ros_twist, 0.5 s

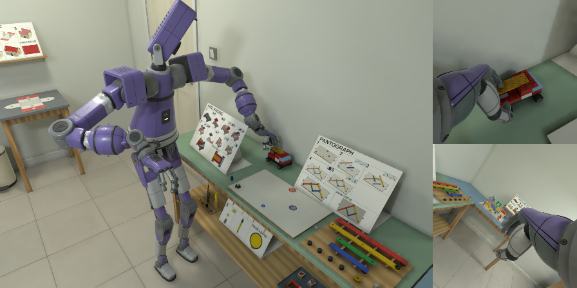R 457 -318 289, 40 -9 -91, 92 4 40, 42, tips 15 18 124, 24 75 125, 6 76 125, -10 40 66. L 366 495 69, 31 -13 -94, -25 -97 5, 23, tips 16 -20 107, 18 -72 105, 6 -44 74, -10 -41 67. Base. Camera 1217 -854 981, -61 63 -48, 72 69 -1

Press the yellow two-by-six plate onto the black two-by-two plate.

right_twist: {linear: {x: 0.000, y: 0.000, z: 0.000}, angular: {x: 0.00, y: 0.00, z: 0.00}}
right_gripper: {position: 0.042}
right_thumb: {thumb_x: 0.000, thumb_y: 0.000, thumb_z: 0.000}
right_index: {index_x: 0.000, index_y: 0.000, index_z: 0.000}
right_middle: {middle_x: 0.000, middle_y: 0.000, middle_z: 0.000}
right_ring: {ring_x: 0.000, ring_y: 0.000, ring_z: 0.000}
left_twist: {linear: {x: 0.006, y: 0.005, z: 0.029}, angular: {x: 0.00, y: 0.00, z: 0.00}}
left_gripper: {position: 0.027}
left_thumb: {thumb_x: 0.000, thumb_y: 0.000, thumb_z: 0.000}
left_index: {index_x: -0.004, index_y: -0.006, index_z: 0.004}
left_middle: {middle_x: 0.000, middle_y: 0.000, middle_z: 0.000}
left_ring: {ring_x: 0.000, ring_y: 0.000, ring_z: 0.000}
cmd_vel: {linear: {x: 0.000, y: 0.000}, angular: {z: 0.000}}
